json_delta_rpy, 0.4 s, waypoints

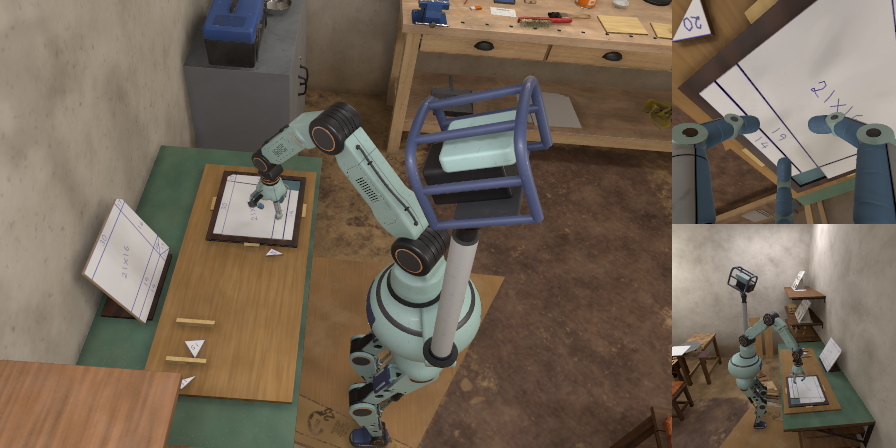R 412 -325 79, -2 -9 -100, 44 -89 7, 60, tips 0 -38 139, 32 19 139, -32 19 139. Base. Camera 239 896 1443, -2 -65 -76, -100 -4 6

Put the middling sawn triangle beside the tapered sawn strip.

{"arm": {"position": {"x": -21.3, "y": 75.4, "z": -19.5}, "rotation": {"roll": -2.1, "pitch": -4.6, "yaw": -26.7}, "thumb": {"thumb_x": 0.0, "thumb_y": -0.5, "thumb_z": 0.3}, "index": {"index_x": -0.3, "index_y": -0.2, "index_z": 0.2}, "middle": {"middle_x": 0.2, "middle_y": 0.1, "middle_z": -0.4}}, "base": {"forward": 0.0, "left": -0.1, "turn_left": 0.0}}
